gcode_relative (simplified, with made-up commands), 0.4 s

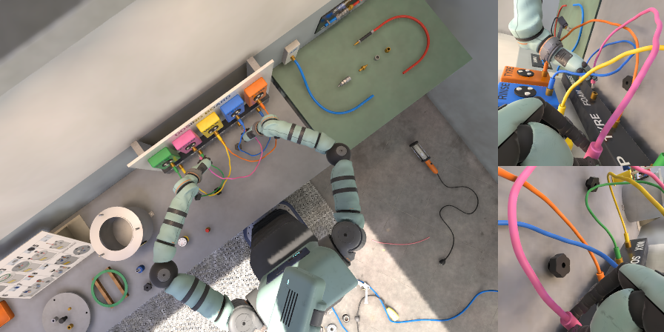R 629 -191 79, 45 -9 -89, -3 99 -12, 0, tips 6 30 103, 14 47 105, 6 38 53. L 623 41 194, 48 2 -88, -6 100 -1, 2, tips 11 -29 104, 14 -48 105, 5 -38 53. Base. Camera 423 -76 1323, 6 -2 -100, -59 -81 -1

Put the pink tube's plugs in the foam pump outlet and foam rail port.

T1 G91 G1 X5.8 Y4.1 Z-15.5
T1 M100 (thumb) 0.1 -1.7 1.0
T1 M100 (index) -0.1 1.6 1.0
T2 G91 G1 X8.4 Y0.6 Z-2.1 A0.0 B0.0 C0.0 S0.0
